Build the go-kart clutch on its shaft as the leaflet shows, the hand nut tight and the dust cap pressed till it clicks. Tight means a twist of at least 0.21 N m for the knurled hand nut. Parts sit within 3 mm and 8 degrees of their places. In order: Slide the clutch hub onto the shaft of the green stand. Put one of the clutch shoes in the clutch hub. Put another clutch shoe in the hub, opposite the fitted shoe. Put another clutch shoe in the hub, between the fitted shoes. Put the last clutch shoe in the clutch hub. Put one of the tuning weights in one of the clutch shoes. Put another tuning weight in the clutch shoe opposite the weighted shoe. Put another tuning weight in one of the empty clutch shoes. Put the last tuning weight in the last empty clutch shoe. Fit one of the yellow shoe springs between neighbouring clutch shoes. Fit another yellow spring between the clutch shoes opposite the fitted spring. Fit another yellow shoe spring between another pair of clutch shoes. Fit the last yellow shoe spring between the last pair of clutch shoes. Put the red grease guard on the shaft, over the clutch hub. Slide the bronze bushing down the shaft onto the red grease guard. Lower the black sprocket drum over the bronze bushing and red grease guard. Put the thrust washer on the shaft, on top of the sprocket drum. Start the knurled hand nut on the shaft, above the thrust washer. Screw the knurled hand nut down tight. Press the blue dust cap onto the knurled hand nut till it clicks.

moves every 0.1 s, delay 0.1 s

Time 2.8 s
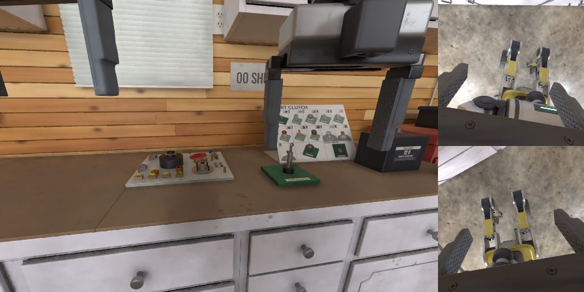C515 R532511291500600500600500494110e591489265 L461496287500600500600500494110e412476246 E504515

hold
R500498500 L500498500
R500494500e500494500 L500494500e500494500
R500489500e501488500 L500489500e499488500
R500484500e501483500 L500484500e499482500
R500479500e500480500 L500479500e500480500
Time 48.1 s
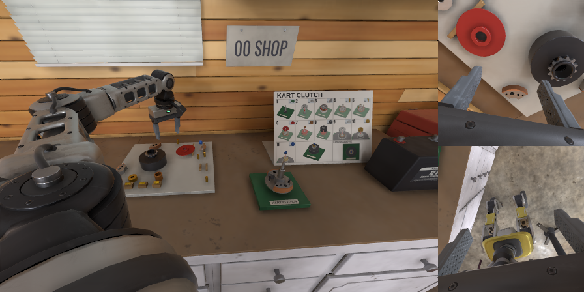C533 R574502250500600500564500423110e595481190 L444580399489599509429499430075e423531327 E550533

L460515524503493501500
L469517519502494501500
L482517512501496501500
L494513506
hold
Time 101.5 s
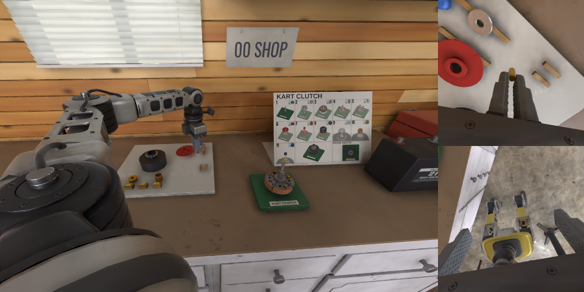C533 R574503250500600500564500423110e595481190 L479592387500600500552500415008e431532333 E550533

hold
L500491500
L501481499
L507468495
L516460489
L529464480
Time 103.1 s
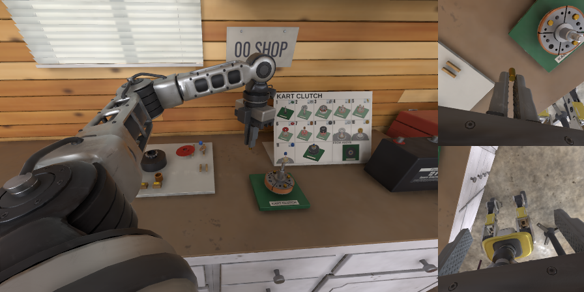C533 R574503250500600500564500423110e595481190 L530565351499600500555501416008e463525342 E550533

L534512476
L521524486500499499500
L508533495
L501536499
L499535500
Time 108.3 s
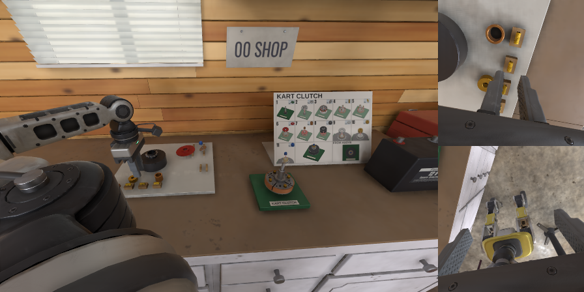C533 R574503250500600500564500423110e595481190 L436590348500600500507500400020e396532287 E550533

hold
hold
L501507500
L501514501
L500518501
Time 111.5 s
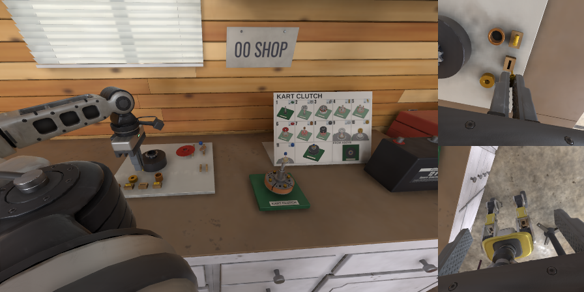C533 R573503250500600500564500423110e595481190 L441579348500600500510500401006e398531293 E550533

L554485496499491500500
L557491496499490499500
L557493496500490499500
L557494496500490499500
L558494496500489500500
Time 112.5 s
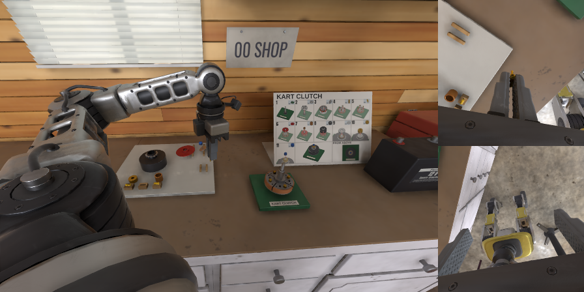C533 R574503250500600500564500423110e595481190 L503569343500600499546500411006e437530336 E550533

L558494496501490499500
L557494496501490499500
L555495496500490499500
L554497497500490499500
L552499497500491500500
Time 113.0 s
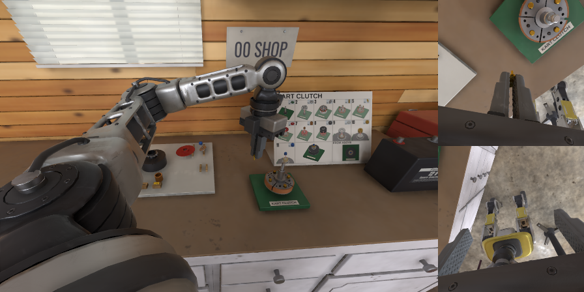C533 R574503250500600500564500423110e595481190 L534566341500600499563500422006e467528342 E550533

L549502497500491500500
L543510497501492499500
L535518498501494499500e530503494
L519527500e515507497
L506533501500499499500
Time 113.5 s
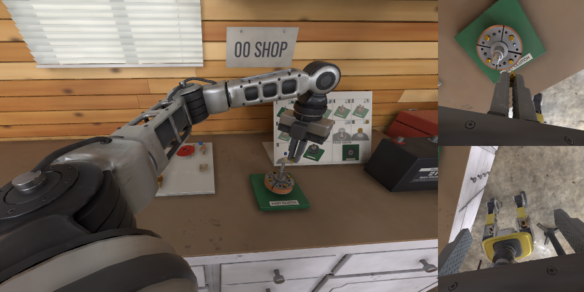C533 R574502250500600500564500423110e595481190 L558570339500600500573500432006e487529340 E550533

L499536501
L499533500
L500525500
L500517500
L499508500
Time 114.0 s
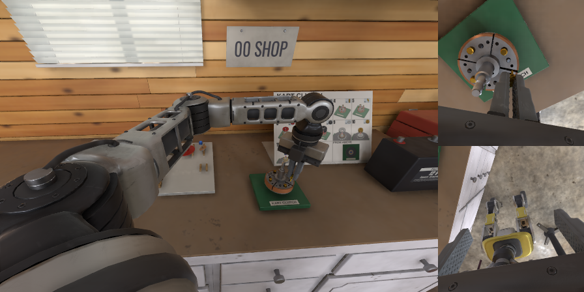C533 R574502250500600500564500423110e595481190 L558587340500600500573500432006e486536340 E550533

L499503500
hold
hold
L500502500
L500504500
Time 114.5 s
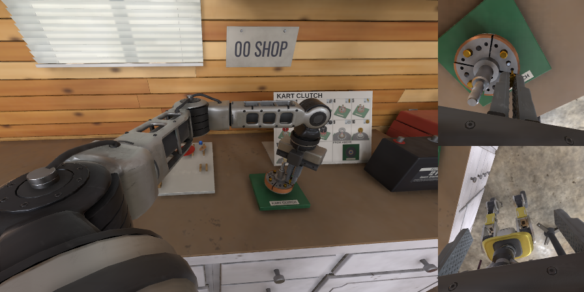C533 R574502250500600500564500423110e595481190 L558588340501600500573499432006e486536340 E550533

L500506500
L501506500
L500507500
L500507500
hold
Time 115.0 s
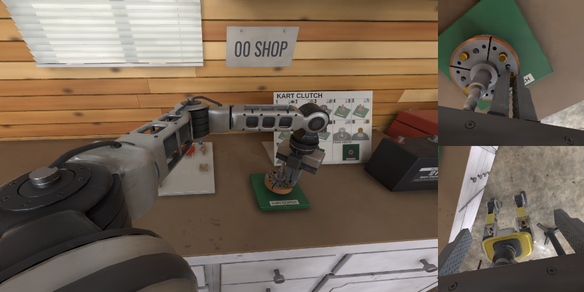C533 R574502250500600500564500423110e595481190 L558592340501600500573499432006e486538340 E550533

L500501500
hold
hold
L500501500499500500510
L500501500499500500504
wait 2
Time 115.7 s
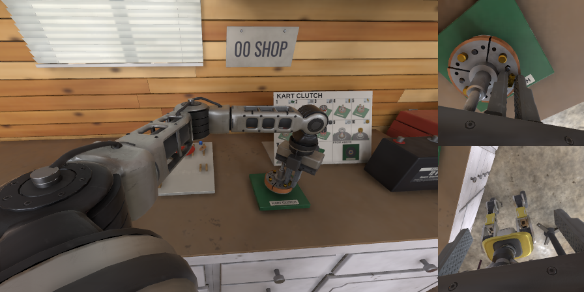C533 R574502250500600500564500423110e595481190 L558592340500600499573499432010e486538340 E550533

L500496500
L500490500
L500478500
L500466500e500481501
L494458500500501500500e496478502
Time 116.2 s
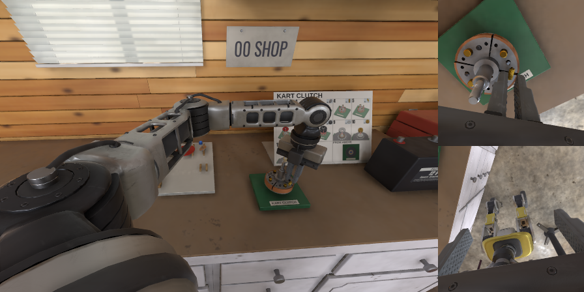C533 R573502250500600500564500423110e595481190 L558583339501600499573499432010e486534340 E550533

L484457501500503500500
L470467502500505500510
L455483502500507500500
L444495503500508501500
L441502503500508501500
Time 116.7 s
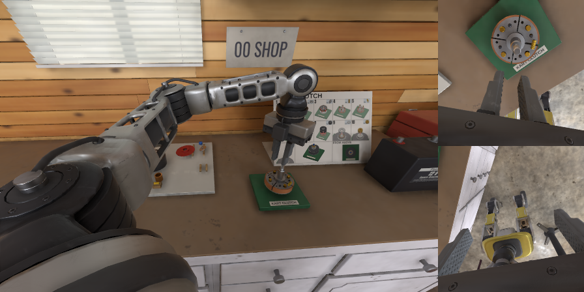C533 R574503250500600500564500423110e595481190 L539569340501600500566499425020e468529343 E550533

L441506503500509500500
L440507503500509500500
L440507502500509501500
L441507502499509501500
L441507503499509501500
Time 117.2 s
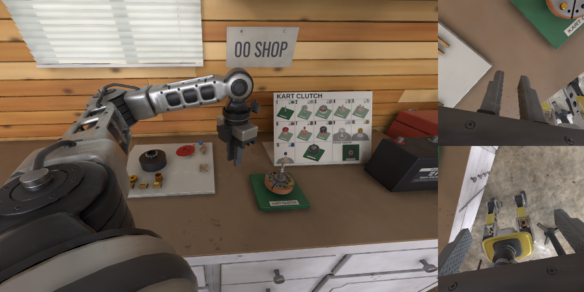C533 R574503250500600500564500423110e595481190 L506573342501600500553499415020e435531335 E550533

L440507503500509501500
L440508502500509500500
L441507503500508500500
L441507503500508501500e460500456
L441507503500509501500
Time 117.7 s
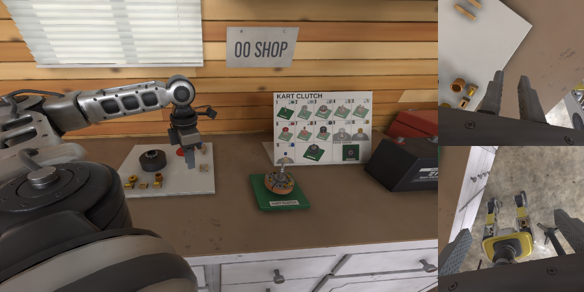C533 R574503250500600500564500423110e595481190 L474576343501600500538500408020e409529313 E550533

L441506503500509500500
L441506503500509501500
L441507502500509501500e483501459
L441507503500509501500e486504461
L443508503500509500500
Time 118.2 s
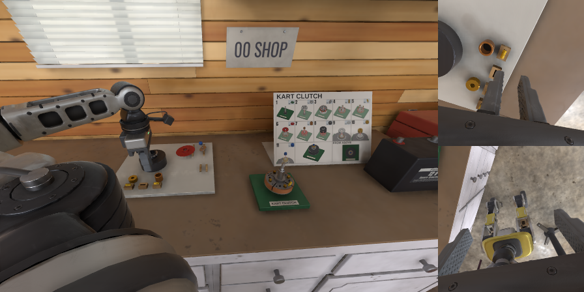C533 R574503250500600500564500423110e595482190 L441580345501600500522500402020e397530288 E550533

L445509503500508500500
L448511502500508501500
L452514502500507501500
L463515502501506501500
L478516501e498506494
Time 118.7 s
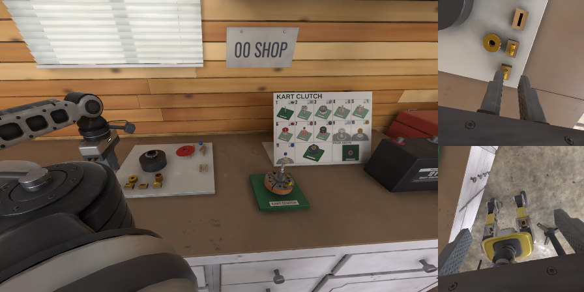C533 R574503250500600500564500423110e595482190 L415587346500600500508500400020e394530277 E550533

L490512500e500506498
L497505500500501500500
hold
hold
L500507501
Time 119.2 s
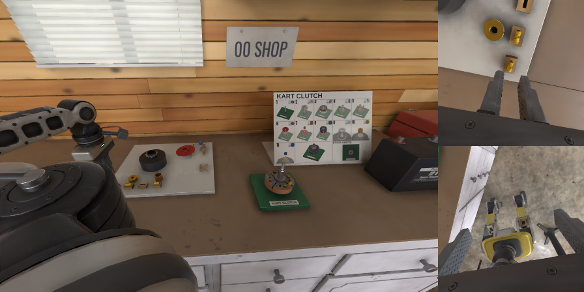C533 R574503250500600500564500423110e595481190 L412590346500600500507500400020e394531276 E550533

L500514502
L500518502
L500520501
L500518500
L500513500
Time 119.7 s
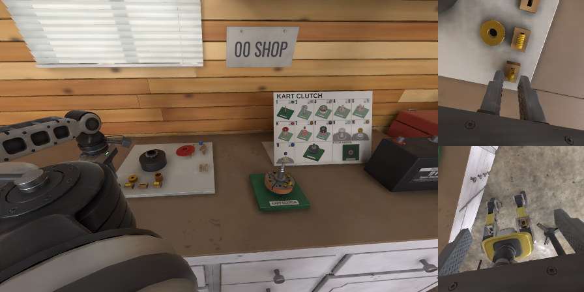C533 R574503250500600500564500423110e595481190 L412599346500600500507500400020e394533277 E550533

L501507500
L501503500
L500501500
hold
hold
L500500500500501500480
